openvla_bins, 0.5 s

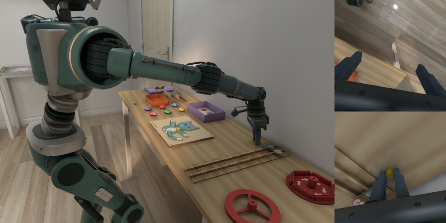R 384 124 933, 17 92 35, 8 -37 93, 16. L -430 -312 1317, -1 93 37, -64 -29 71, 110. Base. Camera 469, 1 -93 -37

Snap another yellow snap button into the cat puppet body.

114 85 114 128 133 130 1 128 128 128 128 128 128 255 128 128 128
